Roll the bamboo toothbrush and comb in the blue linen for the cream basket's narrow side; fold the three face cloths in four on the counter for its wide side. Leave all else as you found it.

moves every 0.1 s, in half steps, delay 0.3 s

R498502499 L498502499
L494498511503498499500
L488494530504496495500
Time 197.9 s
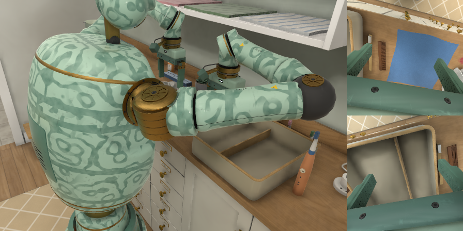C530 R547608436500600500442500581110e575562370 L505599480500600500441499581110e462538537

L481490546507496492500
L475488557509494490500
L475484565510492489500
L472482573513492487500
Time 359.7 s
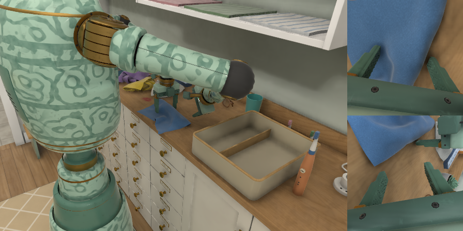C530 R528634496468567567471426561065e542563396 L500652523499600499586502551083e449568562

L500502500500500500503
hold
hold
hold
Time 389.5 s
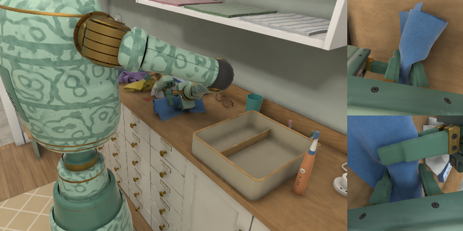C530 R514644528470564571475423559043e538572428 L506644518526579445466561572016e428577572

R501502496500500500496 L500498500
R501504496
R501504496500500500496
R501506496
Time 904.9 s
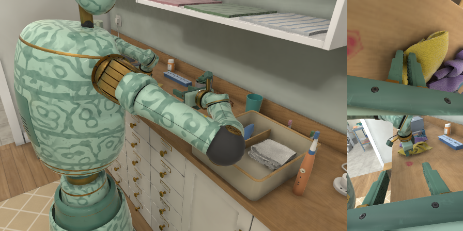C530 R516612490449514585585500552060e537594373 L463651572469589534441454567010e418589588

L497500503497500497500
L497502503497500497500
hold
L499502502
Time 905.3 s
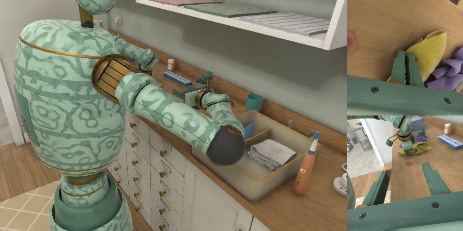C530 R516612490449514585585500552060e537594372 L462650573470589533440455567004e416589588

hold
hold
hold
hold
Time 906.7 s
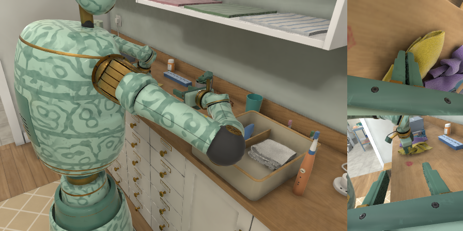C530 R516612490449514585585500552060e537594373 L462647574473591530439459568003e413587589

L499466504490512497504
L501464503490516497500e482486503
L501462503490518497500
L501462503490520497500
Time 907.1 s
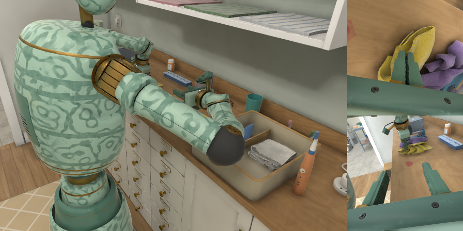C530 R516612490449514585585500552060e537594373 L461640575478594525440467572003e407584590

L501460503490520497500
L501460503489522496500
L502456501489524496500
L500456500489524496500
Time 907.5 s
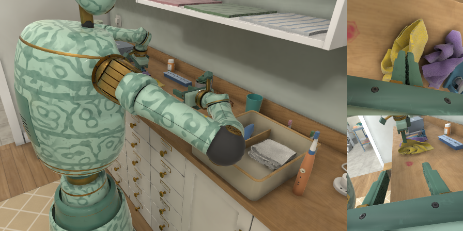C530 R516612490449514585585500552060e537594373 L462630576484597520451475583003e403580590

L502456501489526496500
L503456499487528496500
L504456495490530499500
L505458491492530498500
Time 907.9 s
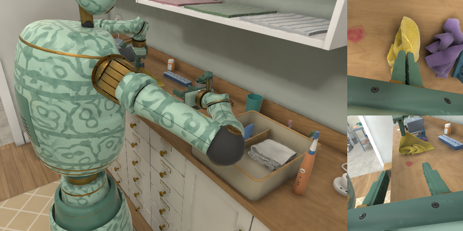C530 R516612490449514585585500552060e537594373 L462620576490599514466483593003e399576590

L507458485494532498500
L508458482494534498500
L514458477492536498500e515466499
L517458472492536498500e513456498
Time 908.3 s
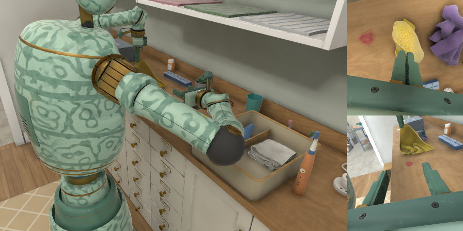C530 R516612490449514585585500552060e537594373 L463610575495599508487491599003e399573591

L517460468492536498500e518452495
L517460466492536498500e523458495
L519460468492536498500e523464495
L521460469493536496500e525466493
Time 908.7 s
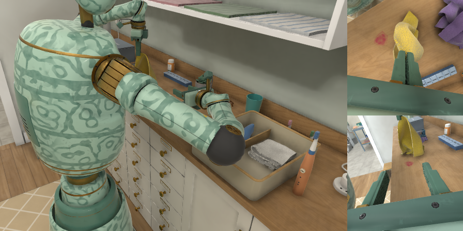C530 R516612490449514585585500552060e537594373 L466600569498600504515496599003e403565590

L521460467490532491500
L523460468487530487500
L523460468486528485500
L524462466485528482500
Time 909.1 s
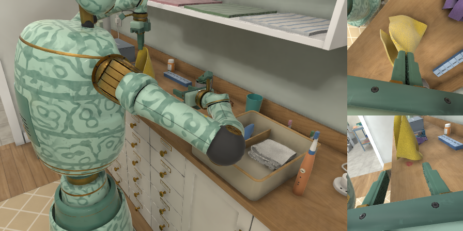C530 R516612490449514585585500552060e537594373 L471591562501600499540500591003e407560589

L524464466485526482500
L524464466485526482500
L522468465486524485500
L522470465486522485500
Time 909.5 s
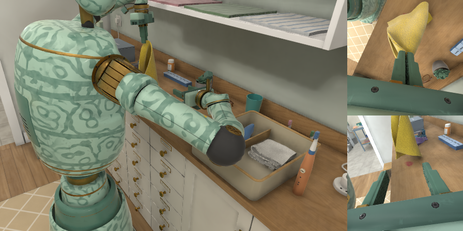C530 R516612490449514585585500552060e537594372 L476582555511599487559504581003e411560589

L521474467486520485500
L521480469484516484500
L522480471483510482500
L522482471483506482500
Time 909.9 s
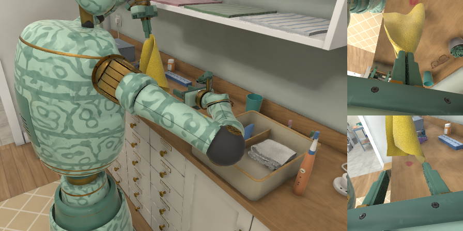C530 R516612490449514585585500552060e537594372 L481574548519595474573504569003e415561588

L520482471482504484500
L519484473482504486500
L518486476482502486500
L518488476483502486500e515524499
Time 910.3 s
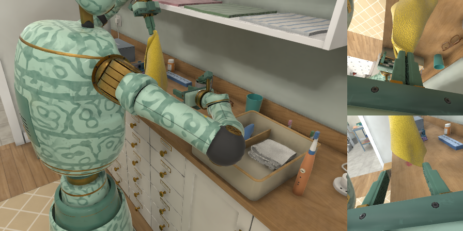C530 R516612490449514585585500552060e537594372 L486570542528588462578503563003e418565589

L518488476485504487500e522526497
L518490478487504487500e520522496
L517492480487502487500e516520497
L515492480487502487500e516520497
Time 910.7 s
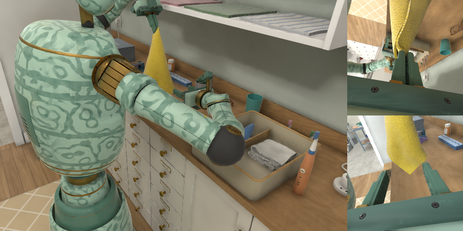C530 R516612490449514585585500552060e537594373 L490566536536579450579502561003e421570588

L515492480487502489500
L514492482489502490500
L507496490494502494500
hold
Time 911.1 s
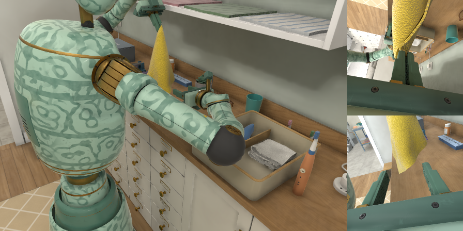C530 R516612490449514585585500552060e537594372 L494564532541571442581501559003e425576588

L498502499498500499500
hold
hold
hold
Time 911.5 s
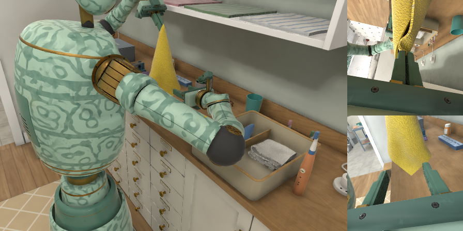C530 R516612490449514585585500552060e537594372 L496563530543567439581501558003e425577587

hold
hold
hold
hold
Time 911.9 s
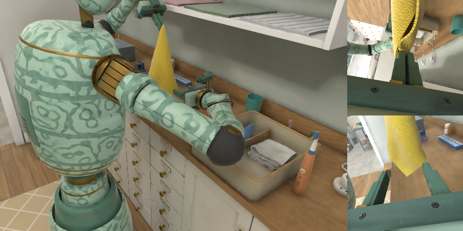C530 R516612490449514585585500552060e537594372 L496563530543566439581501558003e425577587

hold
hold
hold
hold
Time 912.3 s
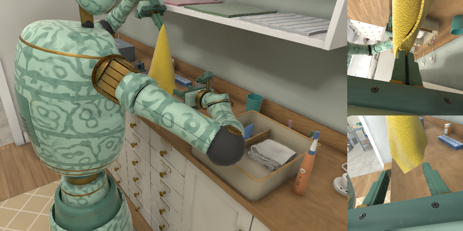C530 R516612490449514585585500552060e537594372 L496563530543566439581501558003e425577587

hold
hold
hold
hold
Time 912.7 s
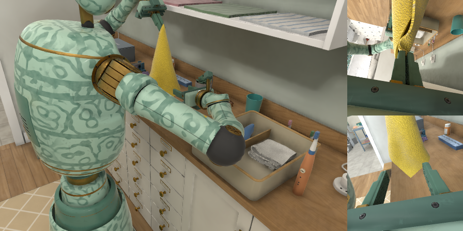C530 R516612490449514585585500552060e537594372 L496563530543566439581501558003e425577587

hold
hold
hold
hold
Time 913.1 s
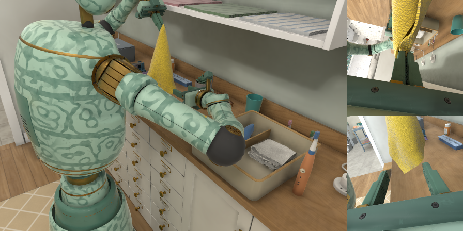C530 R516612490449514585585500552060e537594372 L496563530543566439581501558003e425577587

hold
hold
hold
hold
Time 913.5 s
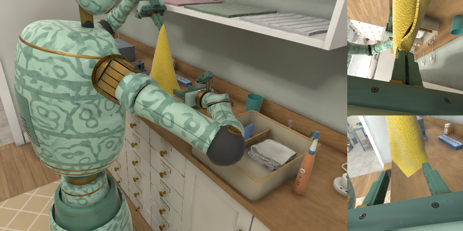C530 R516612490449514585585500552060e537594372 L496563530543566439581501558003e425577587

hold
hold
hold
hold
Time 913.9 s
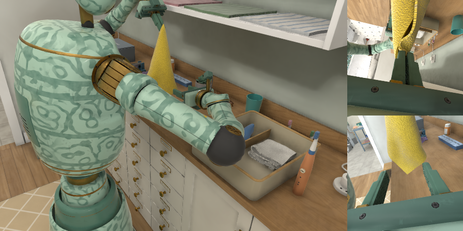C530 R516612490449514585585500552060e537594372 L496563530543566439581501558003e425577587

hold
hold
hold
hold
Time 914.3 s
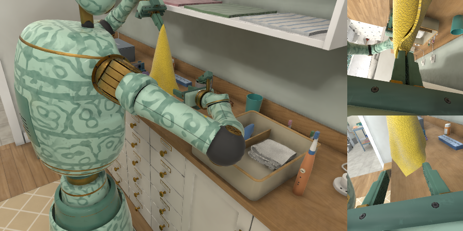C530 R516612490449514585585500552060e537594372 L496563530543566439581501558003e425577587

hold
hold
hold
hold
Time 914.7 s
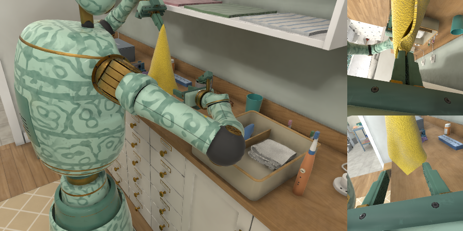C530 R516612490449514585585500552060e537594372 L496563530543566439581501558003e425577587

hold
hold
hold
hold
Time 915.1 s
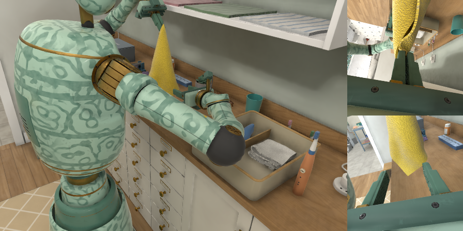C530 R516612490449514585585500552060e537594372 L496563530543566439581501558003e425577587

hold
hold
hold
hold
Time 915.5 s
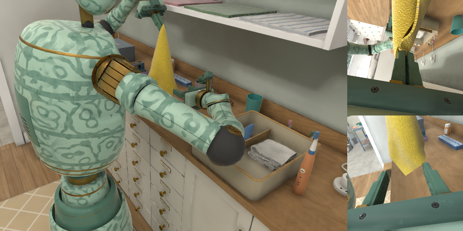C530 R516612490449514585585500552060e537594372 L496563530543566439581501558003e425577587

hold
hold
hold
hold
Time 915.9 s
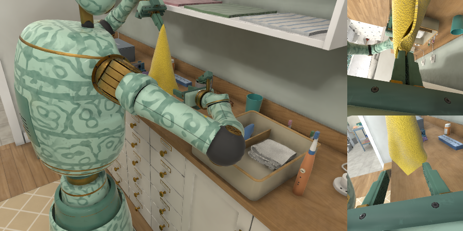C530 R516612490449514585585500552060e537594372 L496563530543566439581501558003e425577587

hold
hold
hold
hold
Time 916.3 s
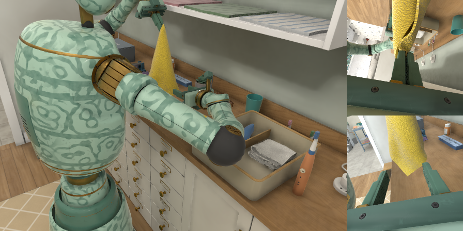C530 R516612490449514585585500552060e537594372 L496563530543566439581501558003e425577587

hold
hold
hold
hold
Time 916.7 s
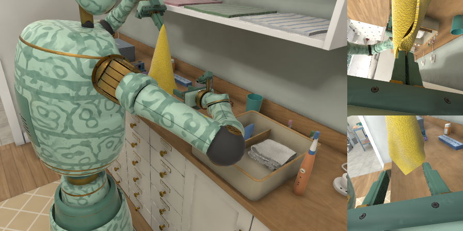C530 R516612490449514585585500552060e537594372 L496563530543566439581501558003e425577587

hold
hold
L499504497501496504500
L499504497500490506500
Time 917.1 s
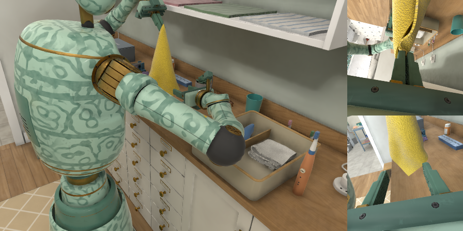C530 R516612490449514585585500552060e537594372 L496563530543566439581501558003e425577587

L500504500499486508500
L500502500499486510500
L498504499499486510500
L498504499499486510500
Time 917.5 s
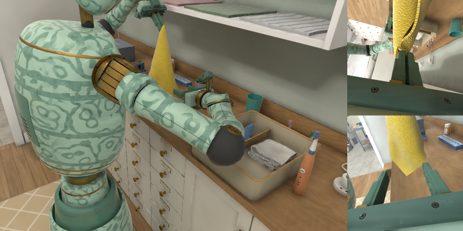C530 R516612490449514585585500552060e537594372 L496563530544568441578504562003e425576588

L498504499498484512500
L501504498498482514500
L501504498498480514500
L499506497498478514500
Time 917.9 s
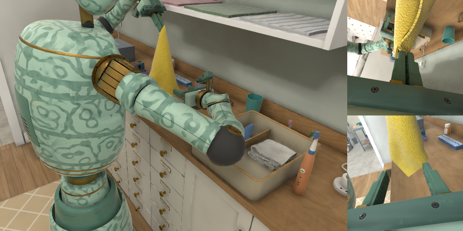C530 R516612490449514585585500552060e537594372 L496564530545571445570510571003e424573588

L498506499499476516500
L498504499498476518500
L498504499498476518500
L498506499498474518500
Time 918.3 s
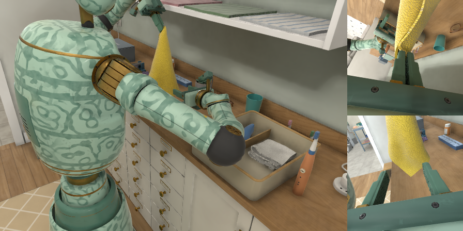C530 R516612490449514585585500552060e537594372 L496565530545574450559517579003e423569588

L496506499498472518500
L497506497498472520500
L499506497498472520500
L499506497498470520500
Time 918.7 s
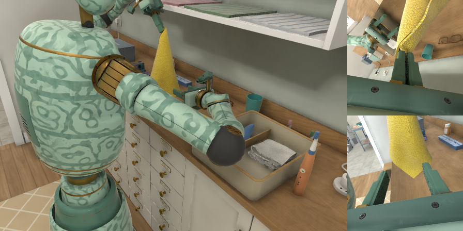C530 R516612490449514585585500552060e537594372 L496565530543580458540525588003e423563587

L496506499498470520500
L496506499498472520500
L496506499498472520500
L497506497498474518500
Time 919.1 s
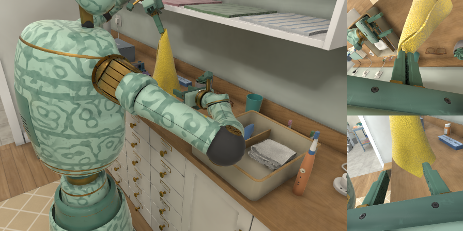C530 R516612490449514585585500552060e537594372 L496566529538586466512532594003e424555585

L497504497497476516500
L496504499497476516500
L496504499499476516500
L497504497499478516500
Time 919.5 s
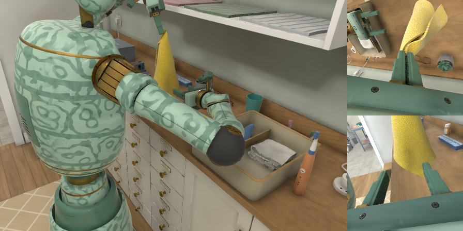C530 R516612490449514585585500552060e537594372 L495567529532591472488533594003e425549583

L497504497498480514500
L498504499498480514500
L496504499498482512500
L497504497499484510500
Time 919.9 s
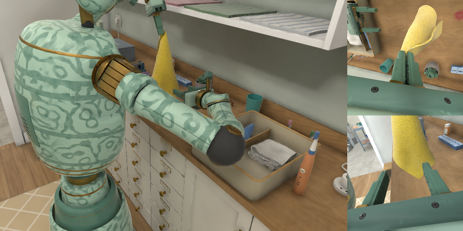C530 R516612490449514585585500552060e537594372 L495568529525594475468532589003e426544581

L497504497499486510500
L498504499499486510500
L498504499499486510500
L499504497499488508500
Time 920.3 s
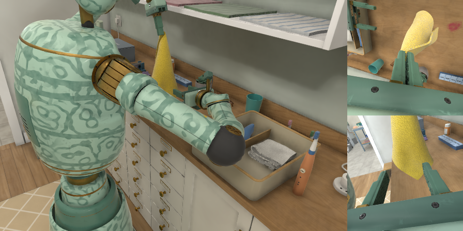C530 R516612490449514585585500552060e537594372 L494568528520595477454530583003e427541579

L498502499501492504500
hold
hold
hold
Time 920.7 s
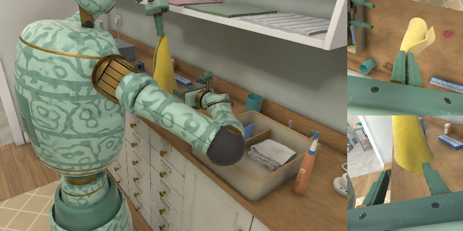C530 R516612490449514585585500552060e537594372 L494569528516596478444527579003e428539577

hold
hold
hold
hold
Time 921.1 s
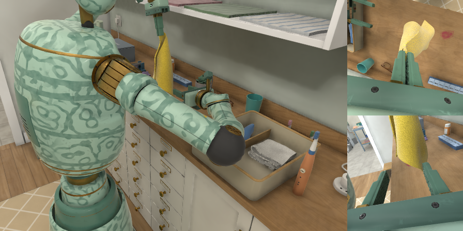C530 R516612490449514585585500552060e537594372 L494569528515596478444527578003e428539578

hold
hold
hold
hold
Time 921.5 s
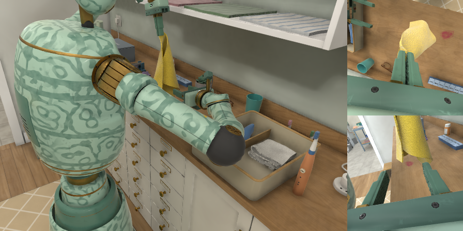C530 R516612490449514585585500552060e537594372 L494569528515596478444527578003e428539578

hold
hold
hold
hold
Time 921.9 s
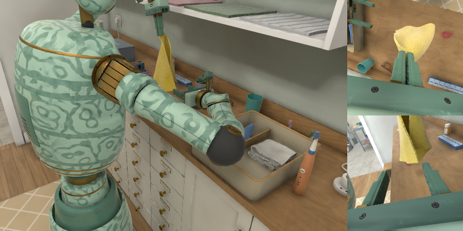C530 R516612490449514585585500552060e537594372 L494569528515596478444527578003e428539578

hold
hold
hold
hold
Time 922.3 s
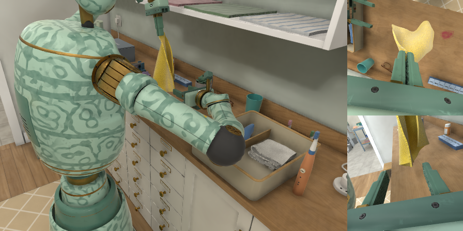C530 R516612490449514585585500552060e537594372 L494569528515596478444527578003e428539578

hold
hold
hold
hold
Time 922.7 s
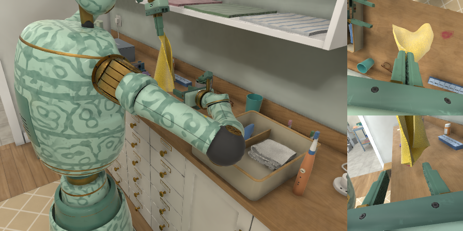C530 R516612490449514585585500552060e537594372 L494569528515596478444527578003e428539578

hold
hold
hold
hold
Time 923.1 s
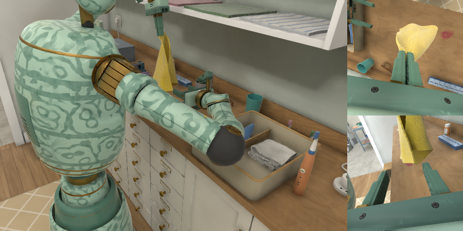C530 R516612490449514585585500552060e537594372 L494569528515596478444527578003e428539578

hold
hold
hold
hold
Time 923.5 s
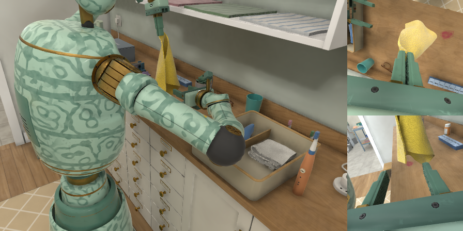C530 R516612490449514585585500552060e537594372 L494569528515596478444527578003e428539578

hold
hold
hold
hold
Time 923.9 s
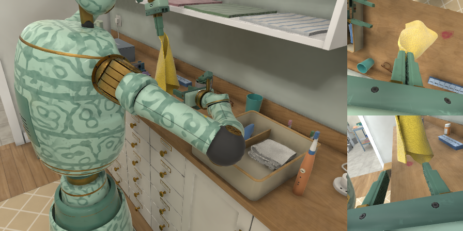C530 R516612490449514585585500552060e537594372 L494569528515596478444527578003e428539578

hold
hold
hold
hold
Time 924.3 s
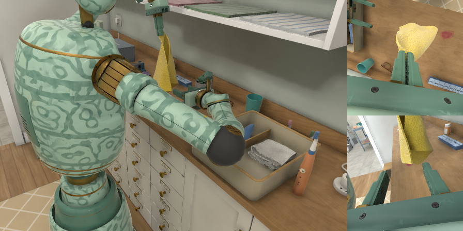C530 R516612490449514585585500552060e537594372 L494569528515596478444527578003e428539578

hold
hold
hold
hold
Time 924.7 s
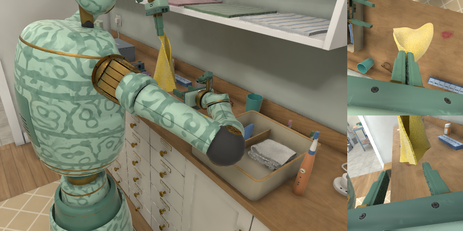C530 R516612490449514585585500552060e537594372 L494569528515596478444527578003e428539578

hold
hold
hold
hold
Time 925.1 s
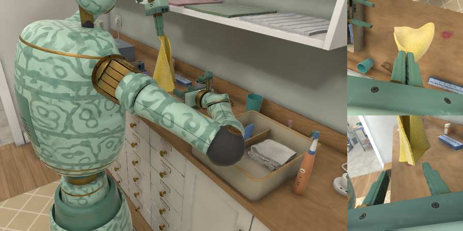C530 R516612490449514585585500552060e537594372 L494569528515596478444527578003e428539578

hold
hold
hold
hold
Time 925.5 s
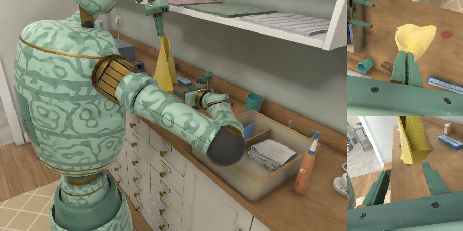C530 R516612490449514585585500552060e537594372 L494569528515596478444527578003e428539578

hold
hold
hold
hold
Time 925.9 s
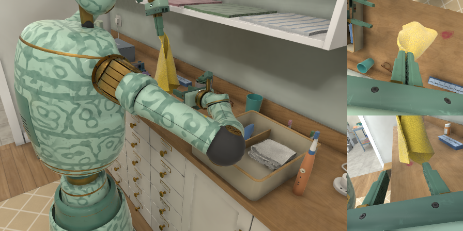C530 R516612490449514585585500552060e537594372 L494569528515596478444527578003e428539578

hold
hold
hold
hold
